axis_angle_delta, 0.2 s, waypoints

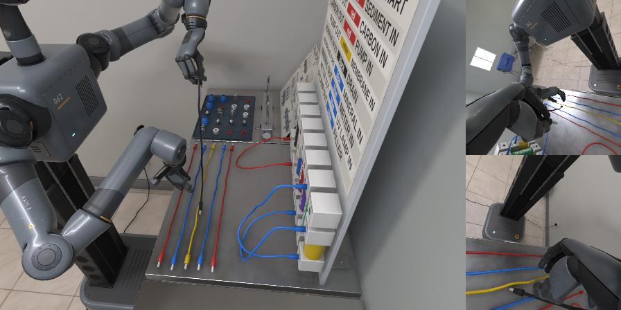R 423 -69 101, 42 1 -91, -72 61 -32, 29, tips 17 24 123, 26 69 124, 6 69 124, -15 70 121. L 461 129 384, 35 -7 -93, 53 84 14, 4, tips 15 -37 123, 24 -57 125, 6 -59 125, -13 -50 120. Base. Camera 664 -667 791, -10 74 -67, 99 11 -3

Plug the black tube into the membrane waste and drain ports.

right position: 2.1 -0.9 -2.5; rotation: -0.19 0.86 -0.48 2.1; gripper: 2.9; thumb: 0.0 0.0 0.0; index: 0.0 0.0 0.0; middle: 0.0 0.1 0.0; ring: 0.0 0.0 0.0
left position: 0.0 0.0 0.0; gripper: 0.0; thumb: 0.4 -1.8 -0.7; index: -0.1 1.3 -0.5; middle: 0.0 0.7 -0.3; ring: 0.0 0.0 0.0
base: 0.0 0.0 0.0
